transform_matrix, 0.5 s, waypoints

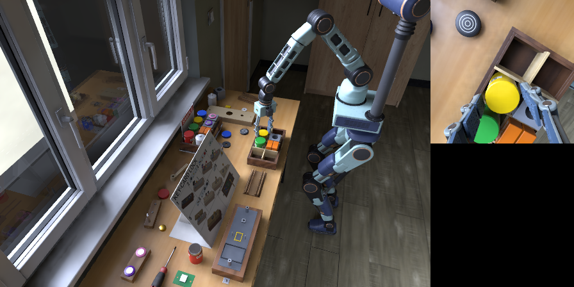R 435 226 99, 0 0 -100, -71 -70 0, 63. Base. Camera 214 1586 1214, 26 -71 -66, -95 -31 -3
matrix: 0.701 -0.713 -0.003 0.435 -0.713 -0.701 -0.001 0.226 -0.001 0.003 -1.000 0.099; gripper: 0.063
base: 0.000 0.000 0.000

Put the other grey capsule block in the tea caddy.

matrix: 0.702 -0.712 0.000 0.444 -0.712 -0.702 -0.010 0.216 0.007 0.007 -1.000 0.125; gripper: 0.078
